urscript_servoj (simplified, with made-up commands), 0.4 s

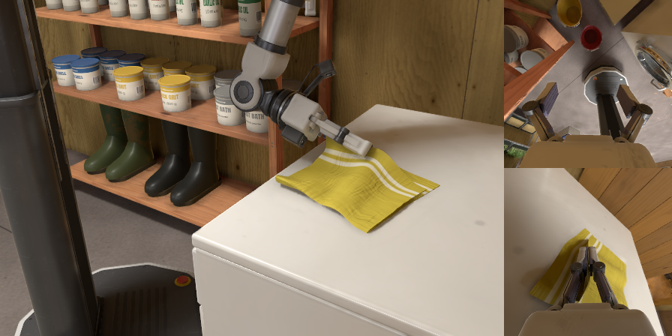R joints 79 -1 100 -136 -90 -24, 497 -389 888, 68 -68 -28, -42 -67 62, 2. L joints 115 0 95 0 -20 0, 564 248 986, 0 0 -100, 0 -100 0, 96. Torso joints 845. Camera 214 -1146 1252, 12 89 -44, 99 -16 -4
right: servoj([1.3722, -0.0185, 1.7531, -2.3776, -1.5661, -0.4263])
right: rq_move(250)
left: servoj([2.0120, -0.0021, 1.6609, -0.0007, -0.3483, 0.0029])
left: rq_move(0)
set_torso([0.845])

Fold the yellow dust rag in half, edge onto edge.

right: servoj([1.3324, -0.0040, 1.7625, -2.4419, -1.6952, -0.3658])
right: rq_move(255)
